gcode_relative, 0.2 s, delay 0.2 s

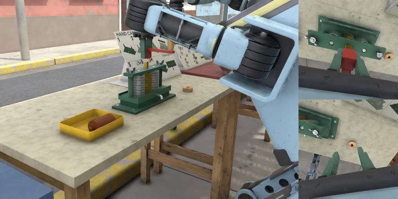R 537 -212 1047, 0 0 -100, 45 -89 -1, 46. L 550 8 1001, 0 0 -100, -4 -100 0, 28. Base. Camera -99 1039 1201, 50 -81 -30, -85 -53 1

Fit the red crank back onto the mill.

T2 G91 G1 X0.1 Y-0.3 Z-7.4 A0.0 B-0.1 C-0.1 S14.6
